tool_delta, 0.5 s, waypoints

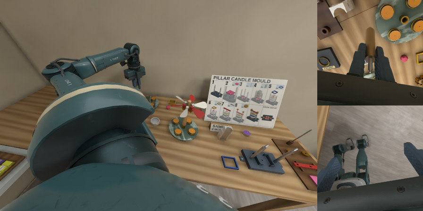R 480 60 -162, 0 100 0, 49 0 -87, 110. L -131 344 567, 0 100 -1, 71 1 70, 16. Base. Head 61 41. Camera 1356, 0 65 76, 100 0 0

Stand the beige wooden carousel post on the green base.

R500500500 L539594517499501500493
